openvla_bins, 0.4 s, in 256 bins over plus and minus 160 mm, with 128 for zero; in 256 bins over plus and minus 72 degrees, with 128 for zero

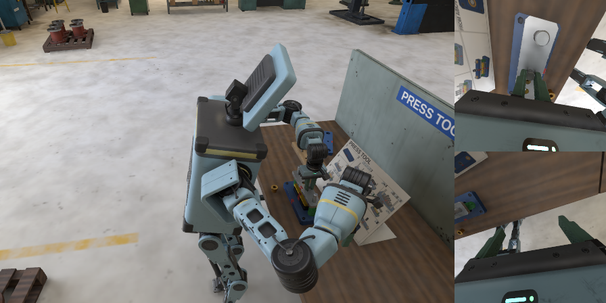R 365 250 953, 1 80 60, 6 60 -80, 110. L 383 166 1359, 1 80 60, -99 10 -12, 17. Base. Camera 1087, 0 -80 -60

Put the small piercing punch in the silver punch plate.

128 128 128 128 128 128 255 128 132 131 128 128 128 0 128 128 128
